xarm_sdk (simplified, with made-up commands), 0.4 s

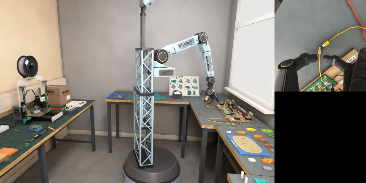R 688 78 44, 5 2 -100, 92 39 5, 14, tips 0 -20 158, 30 123 158, 0 18 160, -30 125 157. Base. Camera -505 -1774 635, 19 96 -21, 98 -19 0
arm.set_servo_cartesian([688.0, 77.6, 43.9, 177.1, 0.0, 112.8])
arm.set_gripper_position(81)
arm.move_thumb(0.0, -19.8, 157.6)
arm.move_index(30.3, 123.3, 158.3)
arm.move_middle(0.0, 17.9, 160.0)
arm.move_ring(-30.3, 124.7, 156.9)
base.move(0.0, 0.0, 0.0)

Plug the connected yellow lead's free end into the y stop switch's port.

arm.set_servo_cartesian([686.8, 77.3, 37.1, 176.9, -0.1, 112.7])
arm.move_thumb(0.0, -20.1, 157.7)
arm.move_index(30.3, 125.1, 157.2)
arm.move_middle(0.0, 18.1, 159.9)
arm.move_ring(-30.3, 125.2, 156.6)
